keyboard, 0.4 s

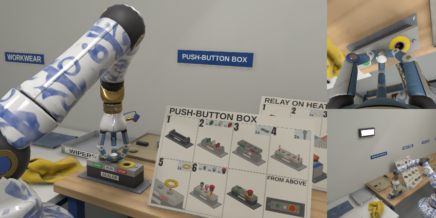R -154 381 925, 1 100 -1, 17 -1 -98, 22, tips 0 -18 146, 16 9 146, -17 10 146. Base. Camera 468, 1 23 97, 100 -3 0

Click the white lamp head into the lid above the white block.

> d1 f15 s1 z15 thumb 0 5 -5 index -6 -3 -10 middle 5 -3 -10
